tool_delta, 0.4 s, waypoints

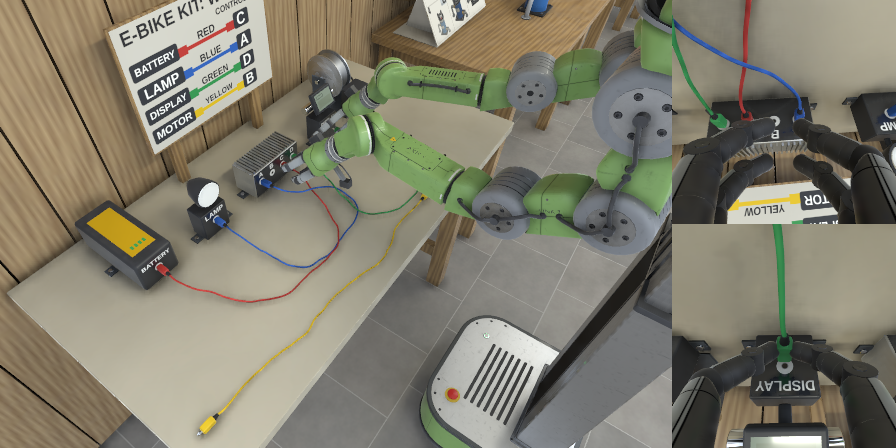R 6 798 1067, -51 79 35, -57 0 -82, 7, tips 19 -10 146, 18 12 146, -18 102 129, -18 -104 128. L -97 754 834, -63 69 36, -57 -10 -81, 14, tips 18 15 147, 18 -16 146, -18 -17 146, -18 17 146. Base. Camera 1713, 0 75 66, 100 0 0

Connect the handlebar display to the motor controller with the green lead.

R484500511500501501493t500531480i500455466m500502498r500500500 L500500501500500500501t500502500i500500500m500501500r500500500 B500500500
